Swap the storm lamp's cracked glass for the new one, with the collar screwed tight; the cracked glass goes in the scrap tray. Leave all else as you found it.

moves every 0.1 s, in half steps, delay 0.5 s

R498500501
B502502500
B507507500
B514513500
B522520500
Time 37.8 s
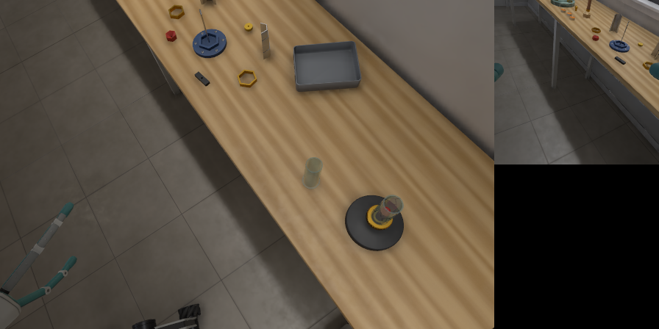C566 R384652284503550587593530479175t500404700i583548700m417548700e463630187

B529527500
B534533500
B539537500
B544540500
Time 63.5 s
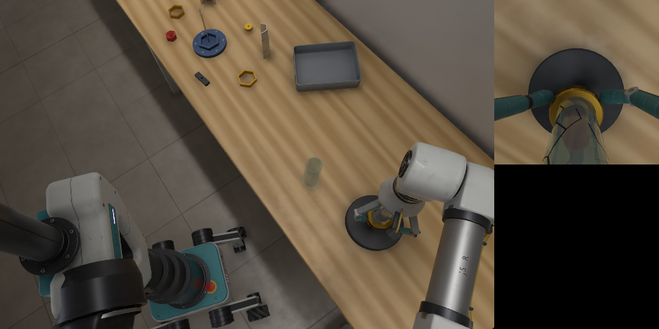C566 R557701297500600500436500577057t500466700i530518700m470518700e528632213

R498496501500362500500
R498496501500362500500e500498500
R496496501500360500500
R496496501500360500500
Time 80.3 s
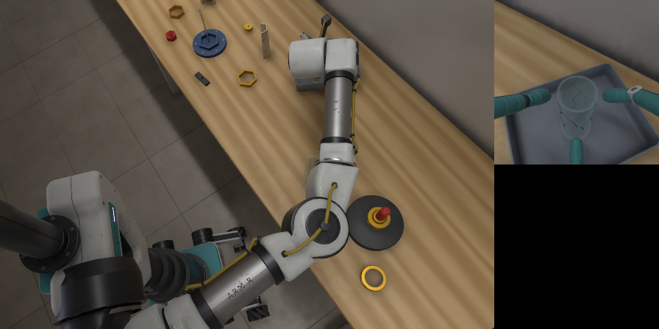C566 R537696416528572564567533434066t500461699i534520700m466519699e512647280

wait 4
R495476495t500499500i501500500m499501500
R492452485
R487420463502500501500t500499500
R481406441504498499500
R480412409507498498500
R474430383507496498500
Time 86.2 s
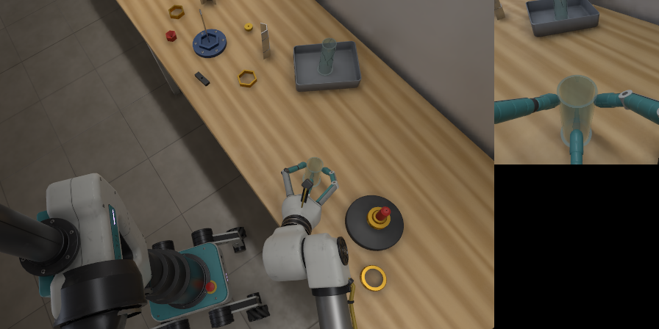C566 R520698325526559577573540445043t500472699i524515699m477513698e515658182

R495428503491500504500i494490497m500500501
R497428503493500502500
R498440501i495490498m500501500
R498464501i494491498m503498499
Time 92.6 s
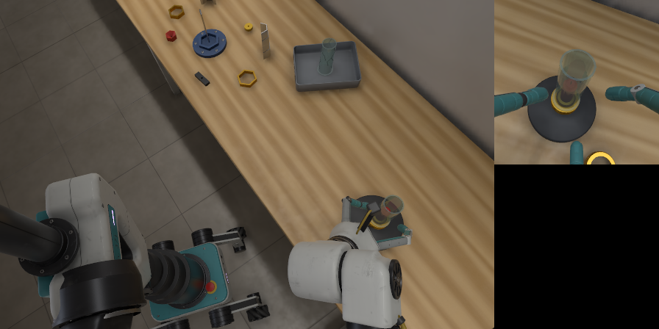C566 R549681285549579535547510412073t500457699i537522700m463522699e512636173

R521562460455396527500e523510537
R518572466463402527500e524516542
R511572476476430520500
R504562487486460513500
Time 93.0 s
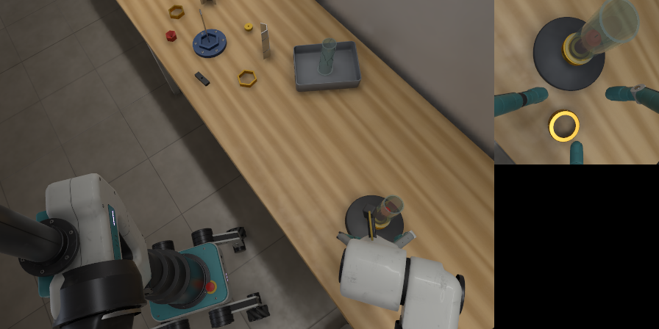C566 R550687274527594520587485453073t500457699i537522700m463522699e513633173

R500540494495484505500
hold
hold
hold
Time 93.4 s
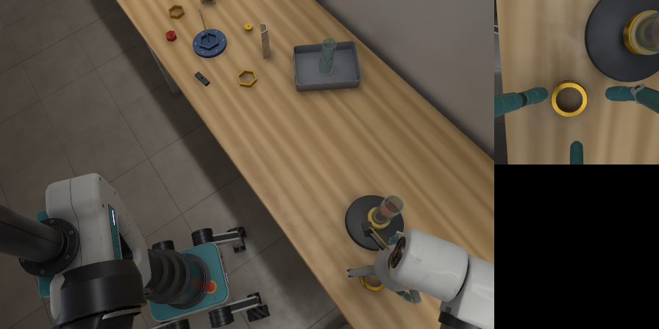C566 R552699266504600504599496515073t500457699i537522700m463522699e517634180

hold
R498512501t500502500i497498500m503498500
R496526501t500507500i490494499m509495499
R496540499t500503500i497498500m503498500
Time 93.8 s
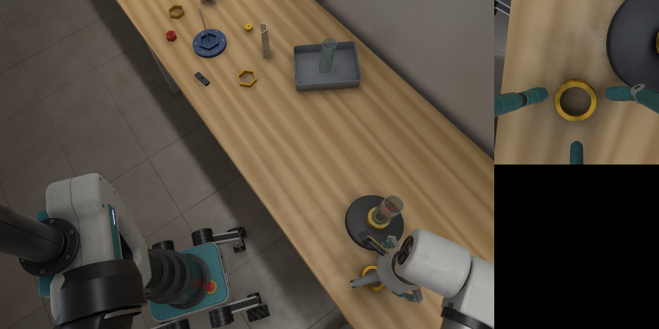C566 R552706264500600500596500527073t500457699i537522700m463522699e518637182

R496544499t500499500i502501500m498501500
R498538499
R496530501t500503500i497498500m503498500
R498516501t500510500i490494500m510495500
Rt500512500i490494500m510494500
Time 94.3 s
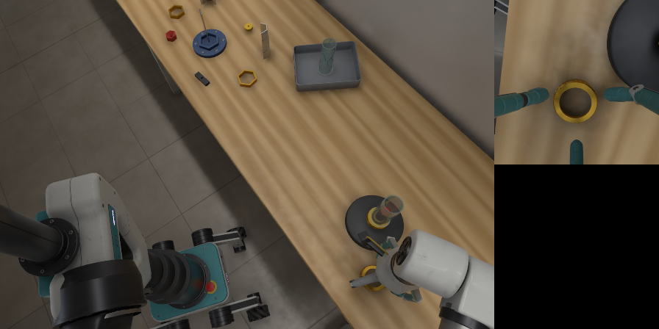C566 R552708264500600500596500527066t500460699i534519699m466520699e518638182

R498500501t500501500i499499500m501499500
Rt500506498i490494497m509495497
Rt500514496i480489494m518489494
Rt500519495i475486492m524486493
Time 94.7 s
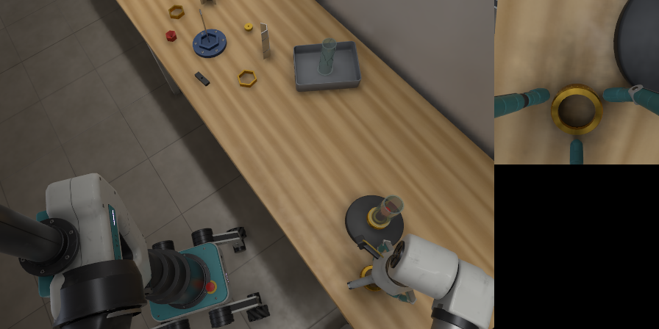C566 R552715264500600500596500527067t500460699i534520699m465520699e518641182

hold
hold
R498474501i477485493
R498448501500498500500
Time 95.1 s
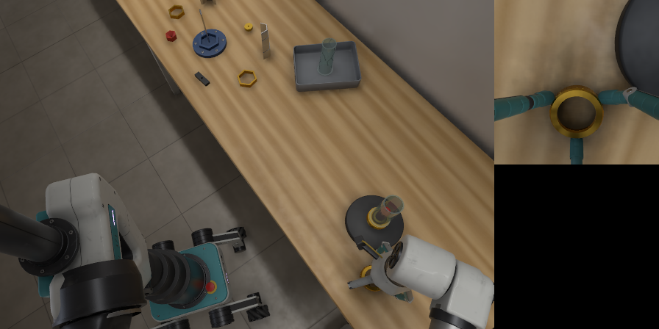C566 R552716264500600500596500527055t500466699i529517699m471517699e517642182

R498408501500494500500
R498382501500488500500
R498360506500482500500
R499354512498478499500e507438519
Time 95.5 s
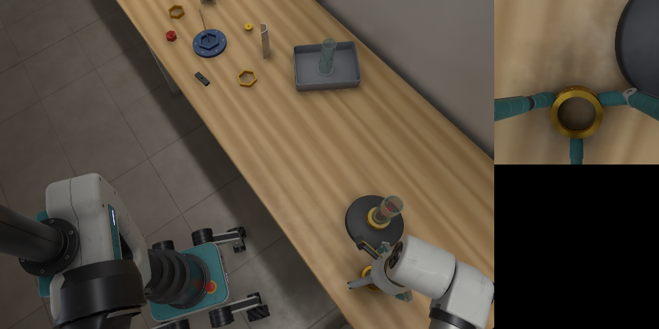C566 R552716264500600500596500527053t500467698i528517699m472516699e517642182

R502354530498476499500e513432537
R504364551498476499500
R509390586500476500500
R513420611500478500500e528438607
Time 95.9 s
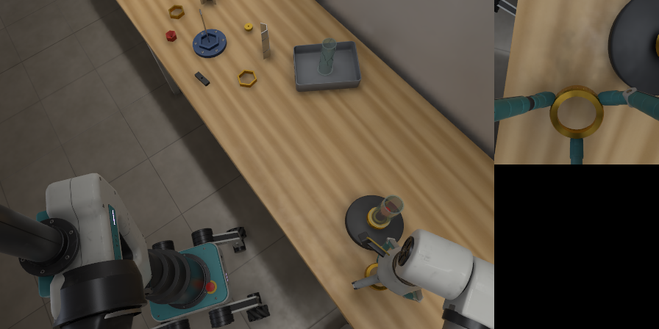C566 R552701264500600500595500531053t500467698i528517699m472516699e518637182

R516450629500482500500e526448617
R517470627498486499500e520464616
R511490603e515484595
R506504574501496498500
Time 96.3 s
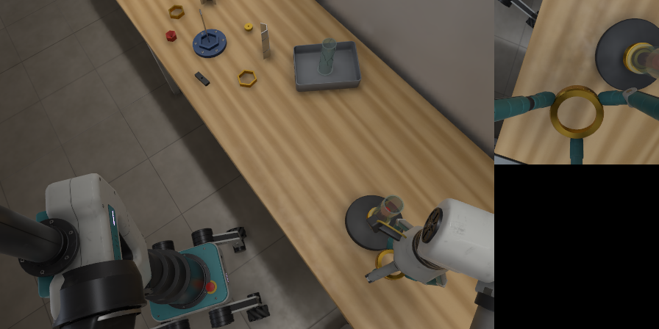C566 R553676269500600500590500544053t500467698i528517699m472516699e520626188

R503506540
R500502516
hold
hold
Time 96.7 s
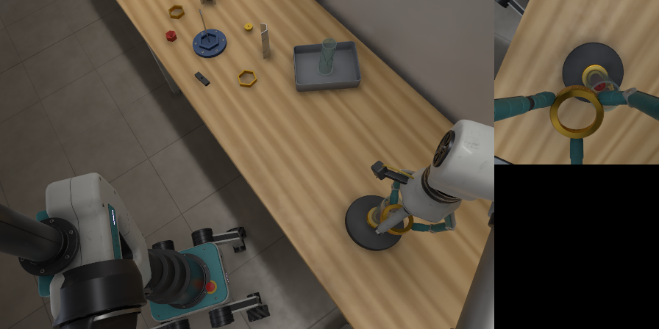C566 R556668290499600499584501553053t500467698i528517699m472516699e525616208

hold
Rt500517496i477484492m523488493
R498500501
R498504499
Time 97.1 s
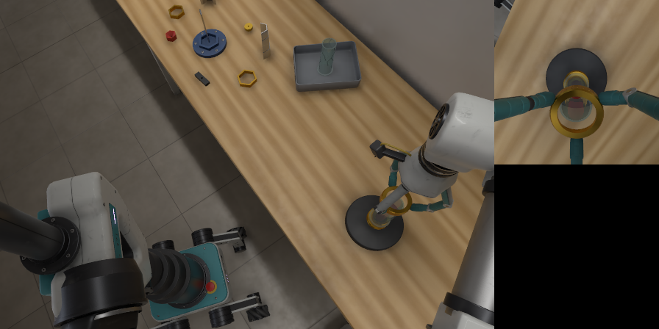C566 R557669297500600500584500554053t500467698i528517699m472516699e526616217

R499508498
R499510498
R498512499
R498512501
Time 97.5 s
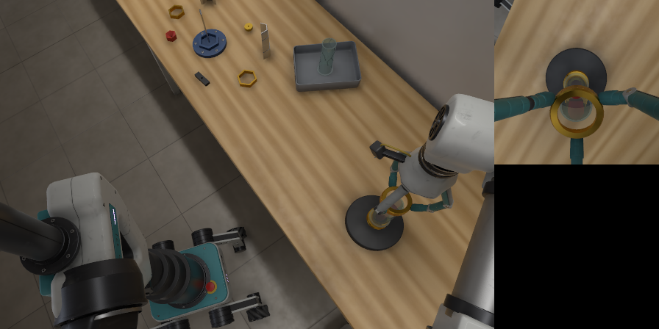C566 R557669297500600500584500554053t500467698i529516699m472517699e526616216

R498512501
R498510501
R498510501
R498512501
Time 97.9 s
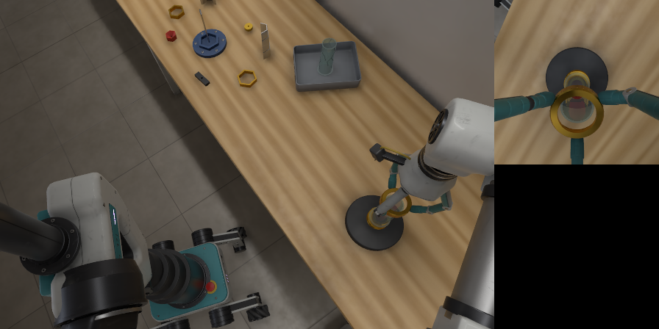C566 R558671297500600500584500554053t500467698i529516699m472517699e526617216

R498512501
R498512501
R498510501i476485492m522486493
hold
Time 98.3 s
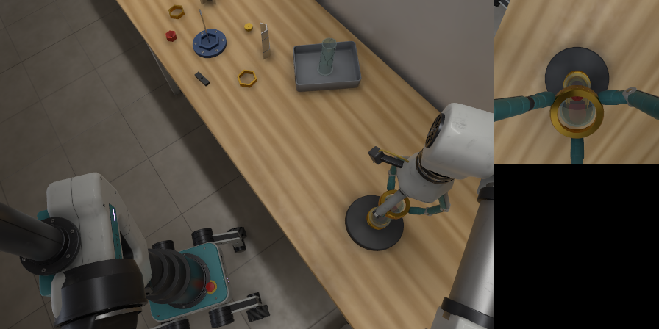C566 R558673297500600500584500554053t500467698i529516699m472517699e526618215

R498502501
hold
hold
hold
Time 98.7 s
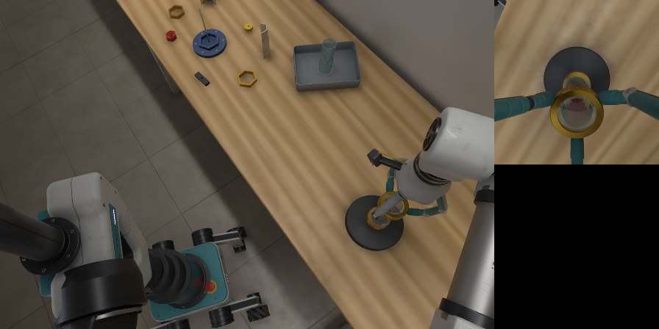C566 R558676297500600500584500554053t500467698i529516699m472517699e526619215

R495522503
R495548503
R495580503
R496596501
R496592501
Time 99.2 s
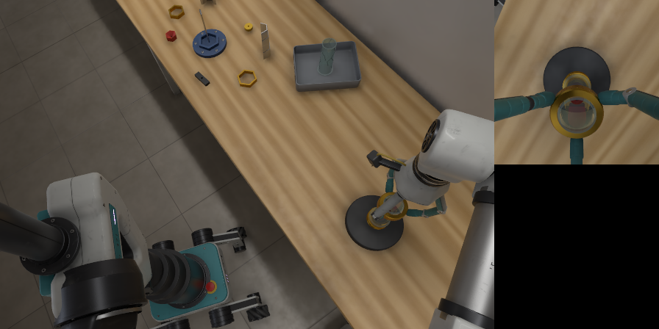C566 R558677297500600500584500554053t500467698i529516699m472516699e526620215

R496576501
R496554501
R498536501
R498520501
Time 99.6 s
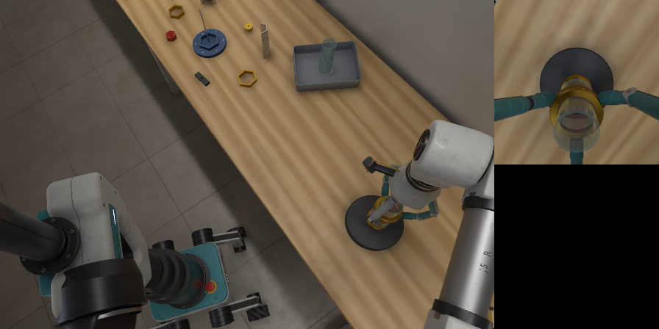C566 R558686297500600500584500554053t500467698i529516699m472516699e527623214

R498506501500508500500
R496500501500548500500
R498500501500594500500
R498500501500630500500
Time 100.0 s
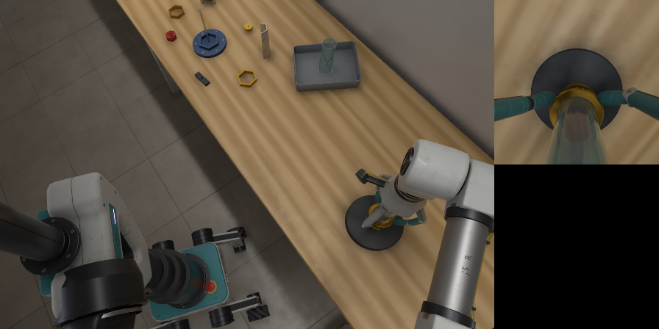C566 R557700297500600500584500554053t500467698i529516699m472516699e528631213

R498500501500644500500e500496500
R497500503500646500500
R497500503500646500500
R497500503500646500500
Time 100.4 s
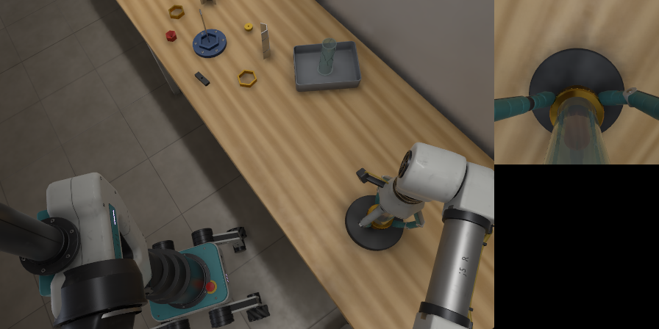C566 R557701297500600500591500541053t500467698i529517699m472516699e528632213

R497500503500648500500
R497500503500648500500
R497500503500648500500
R497500503500648500500e499496498
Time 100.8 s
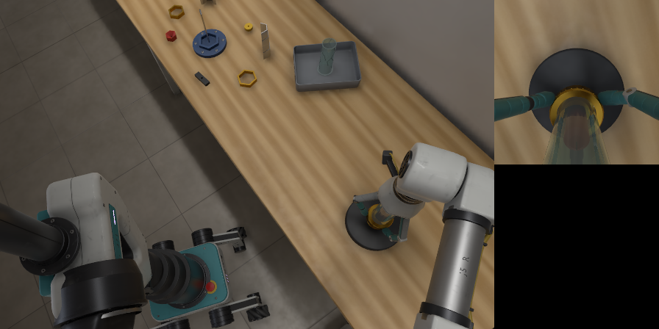C566 R557701297500600500591500460053t500467698i529516699m472516699e528631213

R497500503500646500500
R498500501500646500500
R498500501500646500500
R498500501500646500500
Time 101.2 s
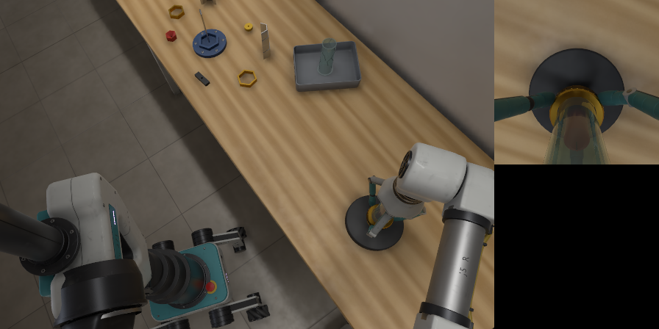C566 R557701297500600500527500404053t500467698i529516699m472516699e528631213

R498500501500646500500
R498500501500646500500
R498500501500646500500e500496500
R498500501500646500500
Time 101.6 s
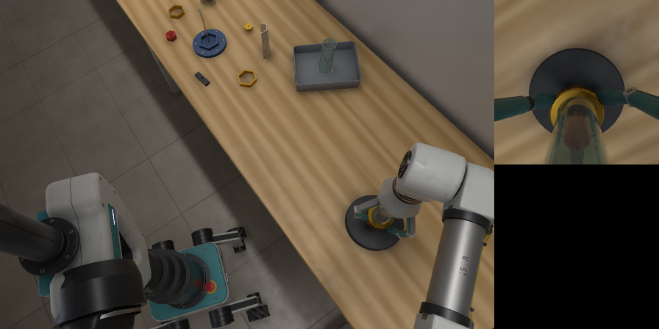C566 R557701297500600500443500418053t500467698i529516699m472516699e528630213

R498500501500646500500
R498500501500646500500
R498500501500646500500t500513498i482489495m517491496
R498500501500646500500t500504499i494496499m506497499e501494504
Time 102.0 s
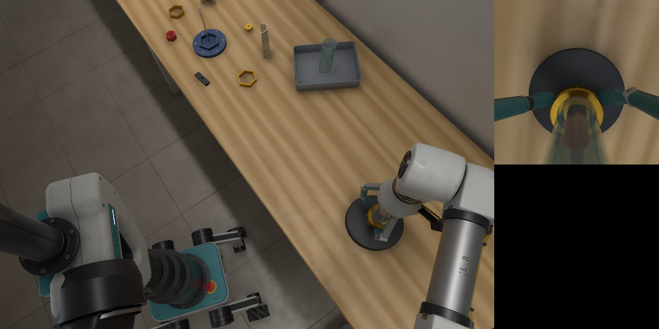C566 R557701297500600500400500492053t500467698i529516699m472516699e528630213

R498500501500638500500t500499500i501500500m499500500
R498500501500598500500t500499500i501501500m499501500
R496500501500552500500t500499500i501501500m498501500
Rt500498500i502502500m498501500
